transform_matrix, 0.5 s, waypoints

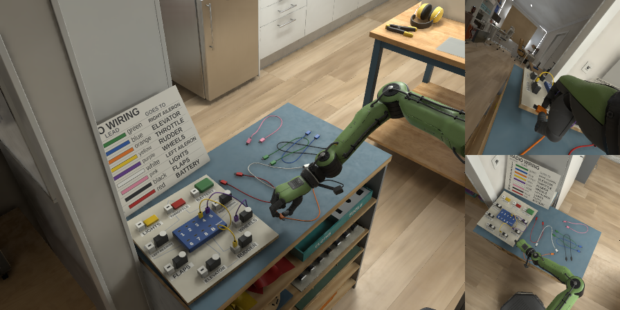R 506 -445 920, 43 1 -90, 90 3 43, 2, tips 18 34 107, 18 57 108, 7 45 63, -10 43 57. Base. Camera 948 318 1941, -28 -70 -66, -91 40 -4
matrix: -0.032 0.902 0.431 0.506 0.999 0.030 0.011 -0.445 -0.003 0.431 -0.902 0.920; gripper: 0.002; thumb: 0.018 0.034 0.107; index: 0.018 0.057 0.108; middle: 0.007 0.045 0.063; ring: -0.010 0.043 0.057
base: 0.000 0.000 0.000

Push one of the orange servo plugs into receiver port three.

matrix: 0.120 0.875 0.469 0.510 0.993 -0.108 -0.051 -0.445 0.006 0.472 -0.881 0.920; gripper: 0.000; thumb: 0.018 0.038 0.105; index: 0.020 0.053 0.106
